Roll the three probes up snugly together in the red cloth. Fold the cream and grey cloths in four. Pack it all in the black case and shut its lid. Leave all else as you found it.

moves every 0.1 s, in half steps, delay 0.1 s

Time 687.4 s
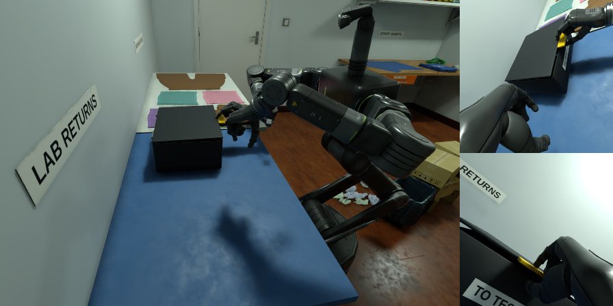C532 R496606488418555485445417491013t515528625i514569626m506544574r490540566l479539560e539579574 L514589414500600500576500435029t515483624i515424625m506456574r490460566l479461560e597562363

Ri501492498
Ri501491498
Ri501491498
R501510503i501490498
R501512503
R500514504501500498500i501489498
R498514503i502488498
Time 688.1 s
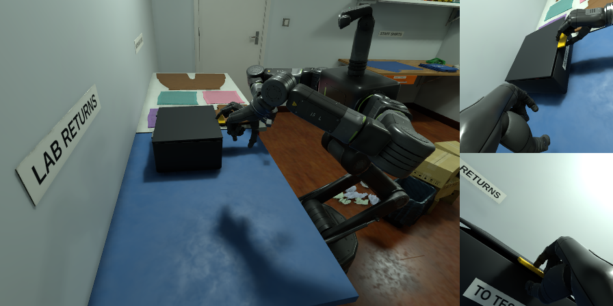C532 R496607488418555485446417491013t515528625i514569626m506544574r490540566l479539560e539579574 L514589414500600500576500435029t515483624i515424625m506456574r490460566l479461560e597562363

R498514503i502488497
R498516503i502487497
R498518503i502486497e499500495
R499518502i502486497
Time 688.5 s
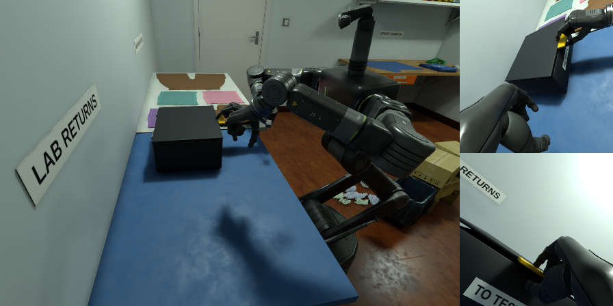C532 R495607488418554485446416491013t515528625i515569626m506544574r490540566l479539560e539580574 L514589414500600500576500435029t515483624i515424625m506456574r490460566l479461560e597562363

R499516502i502485497
R501516503
R501516503
R501516503i502486496
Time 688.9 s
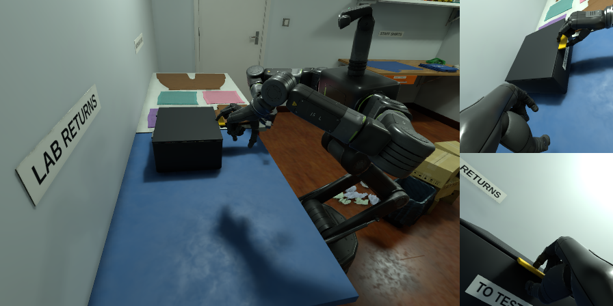C532 R495608488418555485446416491012t515528625i515567626m506543574r490540566l479539560e539579573 L514589414500600500576500435029t515483624i515424625m506456574r490460566l479461560e597562363

R501518503i502485496
hold
Ri502484496
R498516503i502483496
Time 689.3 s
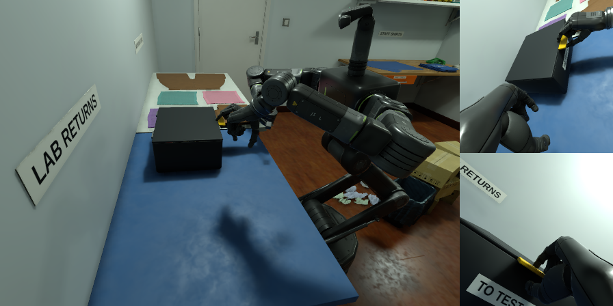C532 R496609488417554485447416491012t515528625i514568626m506543574r490540566l479539560e539580573 L514589414500600500576500435029t515483624i515424625m506456574r490460566l479461560e597562363

hold
Ri503482495
Rt501498499i503484495
R498514503
R501510503t500497500
R501508503t500497500i502486496
R501506503t500496501i502488497
R502502501t500496500i502490497
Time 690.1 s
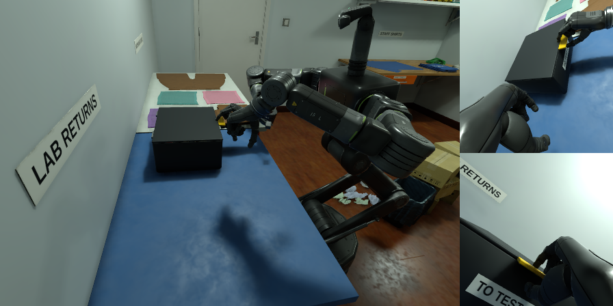C532 R495608488418555485446416491015t515525624i515567625m506543574r490540566l479539560e539580573 L514589414500600500576500435029t515483624i515424625m506456574r490460566l479461560e597562363

R503500502i501491497
R503498502t500496500i501495498
R506498501t500499500i500495499
R514496504501500498500t500495500i500501500
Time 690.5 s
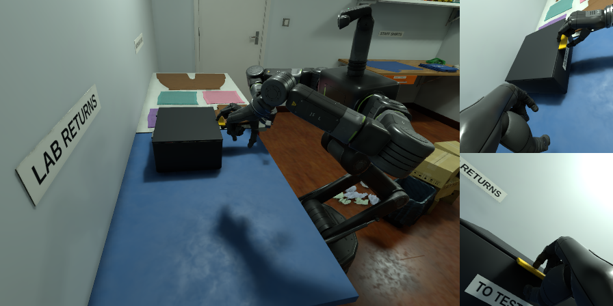C532 R495608488418556485445417490019t515521624i516566624m506543574r490540566l479539560e539579573 L514589414500600500576500435029t515483624i515424625m506456574r490460566l479461560e597562363

R522496506t500499500
R528496507501500498500t500494500i499507500
R528496507t500501500i499505501e500496500
R529494506t500495500i499511501
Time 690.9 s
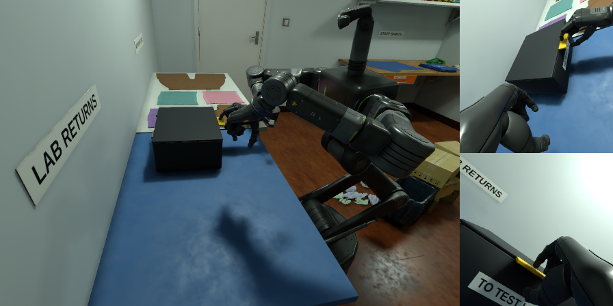C532 R499608489419557485444418490025t515517624i516570624m506543574r490540566l479539560e539580574 L514589414500600500576500435029t515483624i515424625m506456574r490460566l479461560e597562363

R527494505499500497500t500499500i500505501
R525490505500500496500t500494500i500509500
R522486506501500494500t500499500i500502500
R522482506502500492500t500494500i500506500
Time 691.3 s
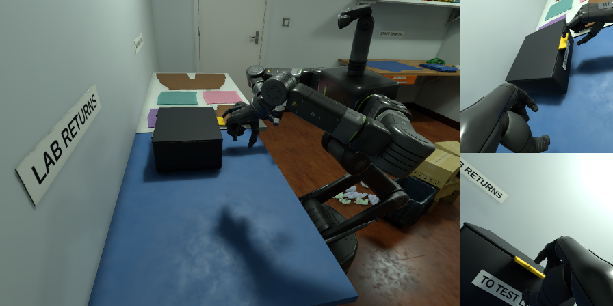C532 R504607490420558485443419490033t515513625i515580625m506543574r490540566l479539560e539579574 L514589414500600500576500435029t515483624i515424625m506456574r490460566l479461560e597562363

R523482504501500491500t500498500i500502500
R522482506501500491500t500493500i500507500
R520484505502500492500t500494500i500507500e498484499
R514488504
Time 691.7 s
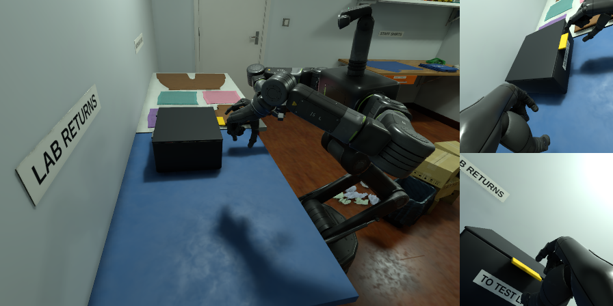C532 R508604491424563486438422489041t515508625i515585625m506543574r490540566l479539560e539577575 L514589414500600500576500435029t515483624i515424625m506456574r490460566l479461560e597562363

R506494501
hold
Rt500499500
hold
R502486501500500496500t500498500i500502500
R503464502501500487500
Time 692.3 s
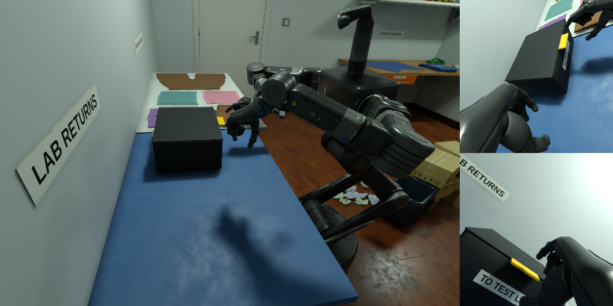C532 R509603491424564487437423488047t515504625i515589625m506543574r490540566l479539560e539575575 L514589414500600500576500435029t515483624i515424625m506456574r490460566l479461560e597562363

R505446503502500480500t500497500i500503500
R507440504504500477500t500497500e506450506
R507438504504502477500t500496500i500504500e504448505
R508438502503500479500e506452501
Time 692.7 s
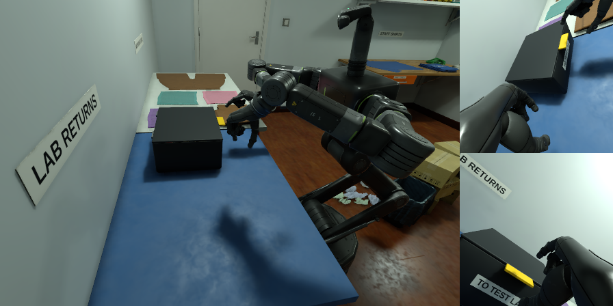C532 R510595491432572488429431487052t515501625i515592625m506543574r490540566l479539560e540569576 L514589414500600500576500435029t515483624i515424625m506456574r490460566l479461560e597562363

R506440501503500479500t500496500i500504500e506454506
R505440503504500477500
R505440503504500477500t500496500i500503500
R508440502504500477500
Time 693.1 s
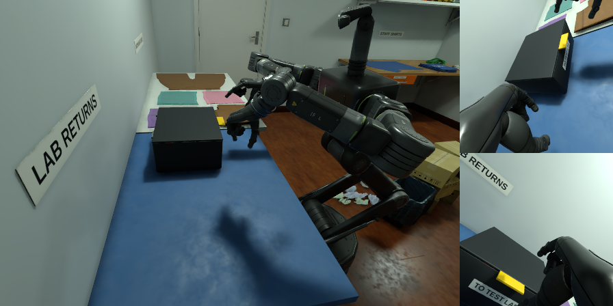C532 R512584491444582490419443486059t515497625i515597625m506543574r490540566l479539560e541560577 L514589414500600500576500435029t515483624i515424625m506456574r490460566l479461560e597562363

R508452502503500483500
R506472501
hold
R501498503500500500500
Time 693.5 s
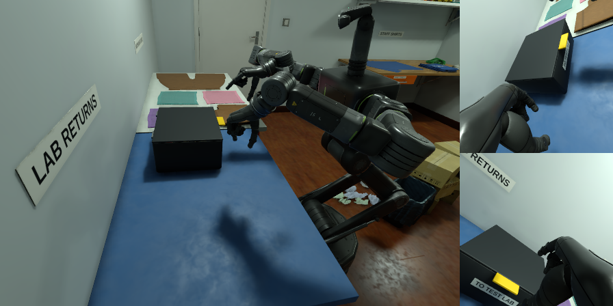C532 R513575492454588492413453485062t515494625i515599625m506543574r490540566l479539560e542554577 L514589414500600500576500435029t515483624i515424625m506456574r490460566l479461560e597562363

hold
hold
hold
hold
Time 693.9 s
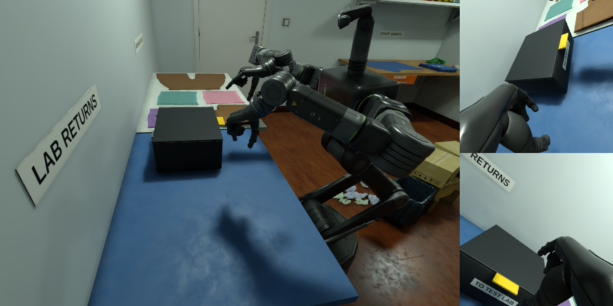C532 R513575492454588492413453485062t515494625i515599625m506543574r490540566l479539560e542554577 L514589414500600500576500435029t515483624i515424625m506456574r490460566l479461560e597562363

hold
hold
hold
hold
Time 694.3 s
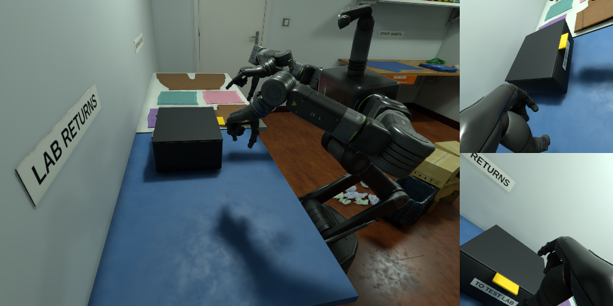C532 R513575492454588492413453485062t515494625i515599625m506543574r490540566l479539560e542554577 L514589414500600500576500435029t515483624i515424625m506456574r490460566l479461560e597562363

hold
hold
hold
hold
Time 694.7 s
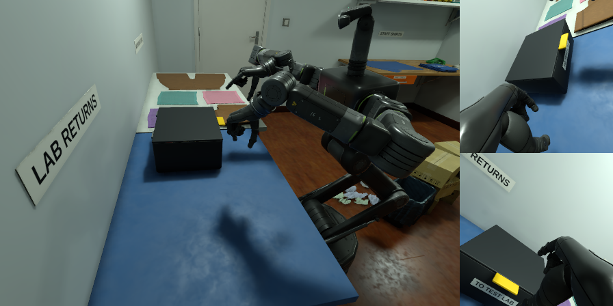C532 R513575492454588492413453485062t515494625i515599625m506543574r490540566l479539560e542554577 L514589414500600500576500435029t515483624i515424625m506456574r490460566l479461560e597562363

done
